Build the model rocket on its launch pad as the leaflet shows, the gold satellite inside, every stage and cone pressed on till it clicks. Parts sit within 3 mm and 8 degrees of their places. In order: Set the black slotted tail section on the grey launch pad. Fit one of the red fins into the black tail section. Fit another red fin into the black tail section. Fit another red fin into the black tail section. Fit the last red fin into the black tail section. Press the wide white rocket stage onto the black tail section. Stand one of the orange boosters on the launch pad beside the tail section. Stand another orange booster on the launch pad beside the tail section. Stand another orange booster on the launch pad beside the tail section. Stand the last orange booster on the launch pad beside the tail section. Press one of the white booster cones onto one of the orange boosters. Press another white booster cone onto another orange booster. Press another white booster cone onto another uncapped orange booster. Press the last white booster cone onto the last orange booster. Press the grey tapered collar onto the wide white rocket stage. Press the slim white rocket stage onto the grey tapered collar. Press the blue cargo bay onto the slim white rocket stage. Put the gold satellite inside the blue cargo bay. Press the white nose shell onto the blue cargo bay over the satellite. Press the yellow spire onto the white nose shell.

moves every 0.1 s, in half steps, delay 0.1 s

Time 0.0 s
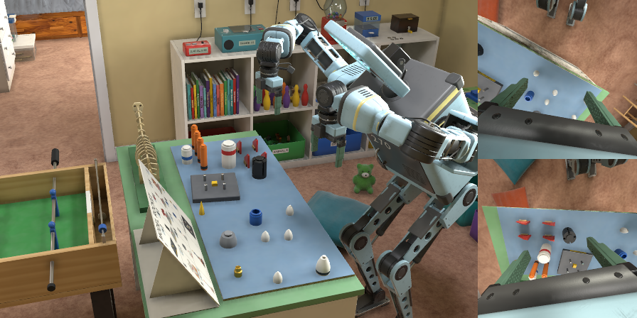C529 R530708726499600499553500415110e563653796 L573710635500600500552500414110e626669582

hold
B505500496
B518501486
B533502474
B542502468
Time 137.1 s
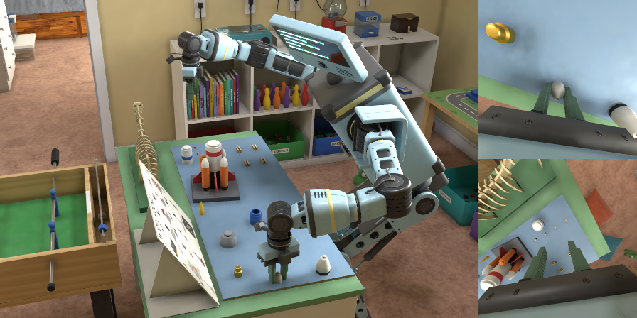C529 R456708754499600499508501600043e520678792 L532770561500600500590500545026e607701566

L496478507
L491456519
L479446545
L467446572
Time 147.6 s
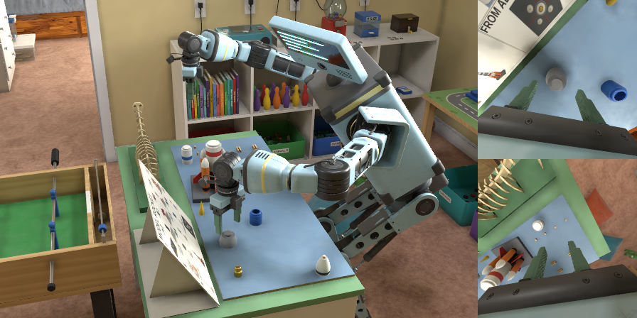C529 R456708754499600499508501600043e520678792 L496756604500600501564499576075e567696578

L500504500
hold
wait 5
L499500502
hold
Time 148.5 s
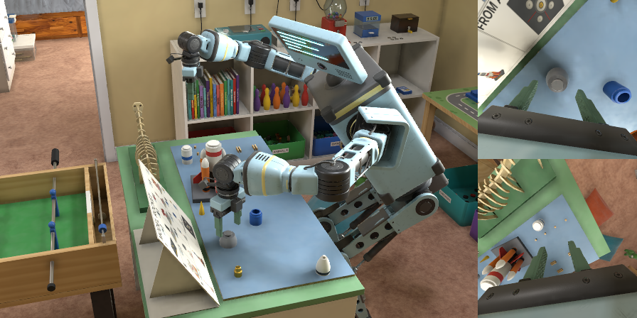C529 R456708754499600499508501600043e520678792 L496757604500600501564499577075e568697578

hold
hold
L500516500
L500534500
L500546500
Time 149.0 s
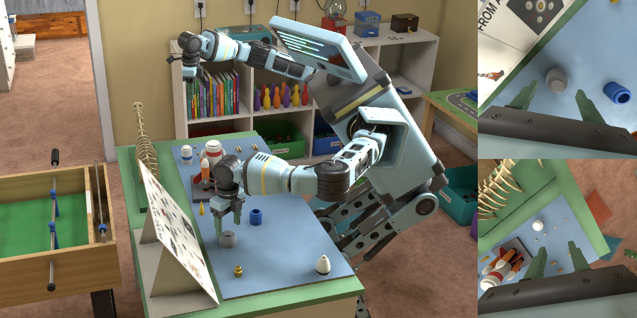C529 R457708754499600499508501600043e520678792 L496758604500600501564499577075e568697578

L500548500
L500538500
L500526500e495500503
L500514500e499500502
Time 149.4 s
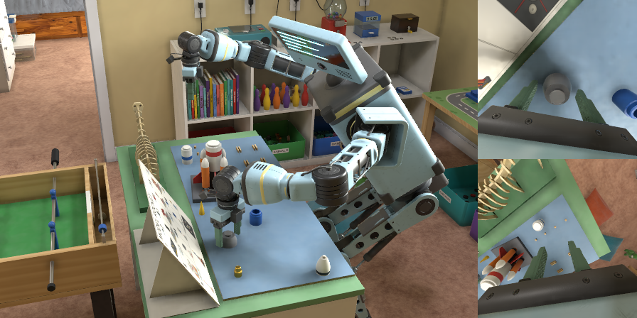C529 R456708754499600499508501600043e520678792 L496768604500600501564499577075e567701578

hold
L501502498
hold
L500500500500500500460
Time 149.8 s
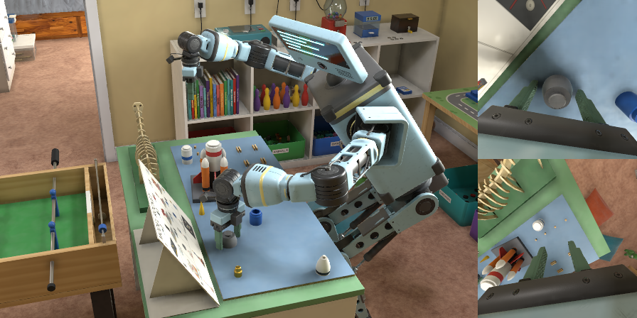C529 R456708754499600499508501600043e520678792 L496769604500600501564499577075e567701579

L500500500500500500460
L500500500500500500460
L500500500500500500460
L500500500500500500490
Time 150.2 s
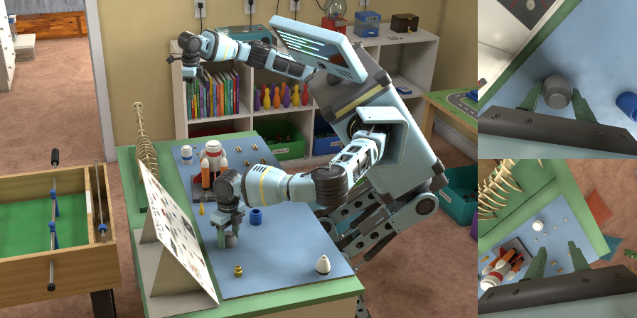C529 R456708754499600499508501600043e520678792 L496769604500600501564499577054e567701579

L500500500500500500490
L500500500500500500490
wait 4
L499480504
L497456513
L491438537
L489432562
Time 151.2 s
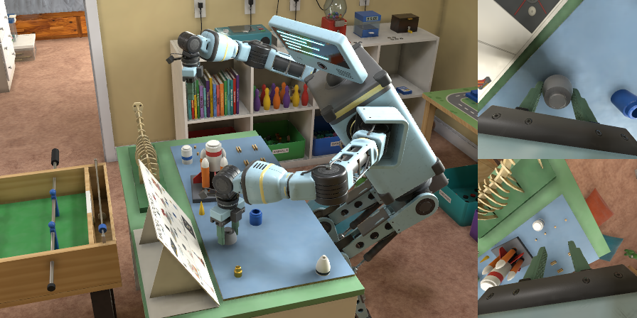C529 R456708754499600499508501600043e520678792 L495765605500600501564499577054e567699579

L485432575e464468527
L486436578e464464529
L486438580
L486438583
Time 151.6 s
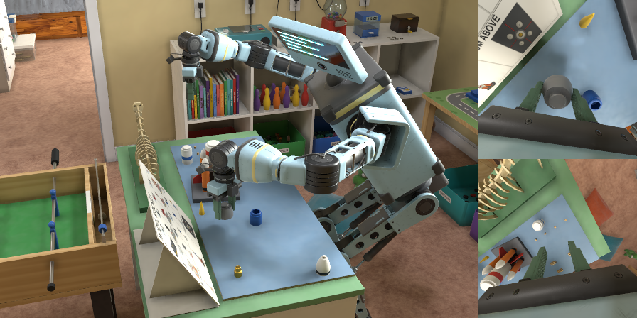C529 R456708754500600499509501600043e520678792 L492750620500600501564499577054e560693584

L484438582
L484438582
L486440580
L486440580
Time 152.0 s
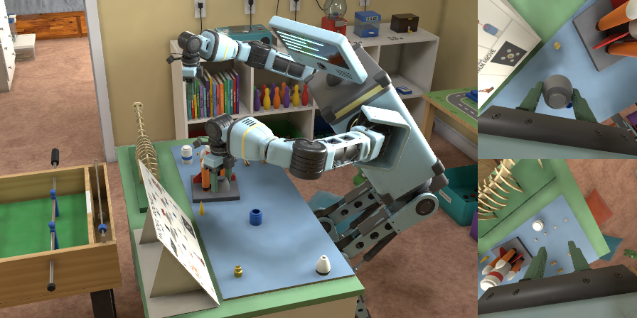C529 R456708754499600499508501600043e520678792 L489737638500600501564499576054e551687593

L484440582e464464559
L486440583e465462565
L486442583e471462567
L485446585e471466573
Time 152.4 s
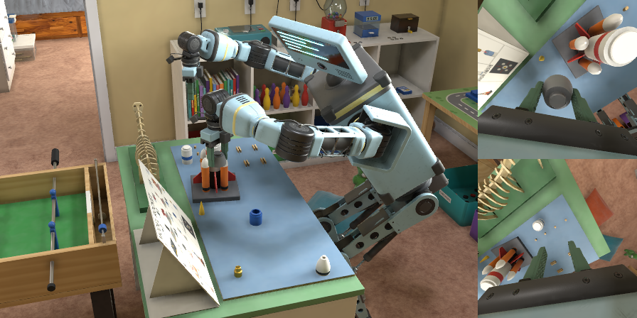C529 R456708754499600499508501600043e520678792 L486723656500600501564499576054e543679606

L485454588
L485466588
L485490575
L489510559
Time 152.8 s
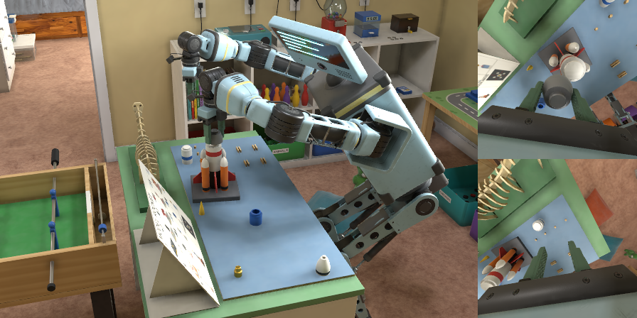C529 R456708754499600499508501600043e520678792 L482713675500600501564499576054e536673623

L494522534
L497524513
L500516503
L500506500
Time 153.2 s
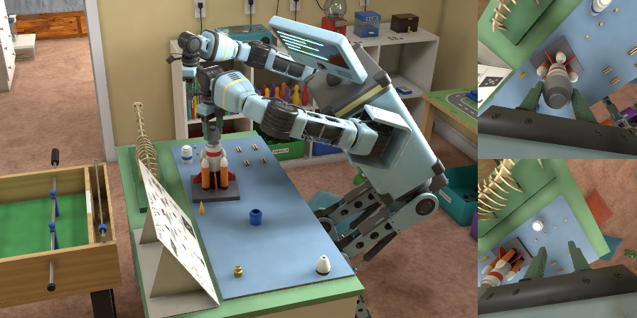C529 R456708754499600499508501600043e520678792 L481717684500600501564499576054e533675630

hold
hold
hold
L500506500500502500500
L500514500
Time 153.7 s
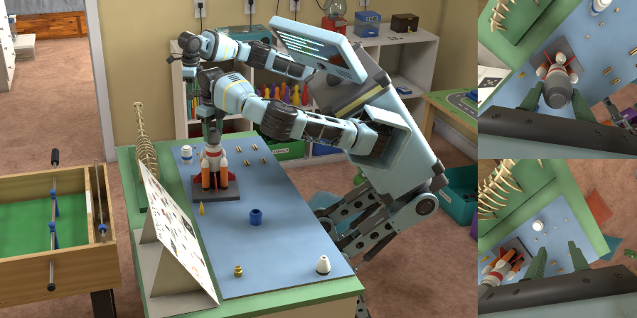C529 R456708754499600499508501600043e520678792 L481717684500600501565499576054e533675630

L501518498
L500516500
L500516500
L500514500
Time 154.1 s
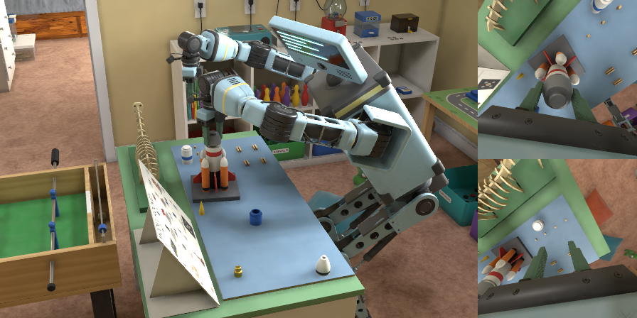C529 R456708754499600499508501600043e520678792 L481721684500600501565499576054e533677629

L500512500
hold
hold
L500512500
L500522500
